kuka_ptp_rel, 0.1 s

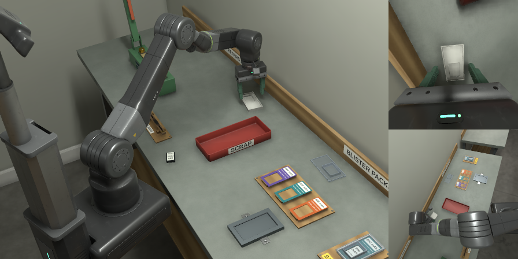R joints -5 64 46 0 70 129, 751 -2 48, 0 0 -100, -83 55 0, 75. Torso joints 492. Camera -611 -1081 1202, 55 58 -60, 67 -74 -9

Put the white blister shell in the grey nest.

PTP_REL {A1 -0.12, A2 0.39, A3 0.08, A4 0.00, A5 -0.47, A6 0.12}
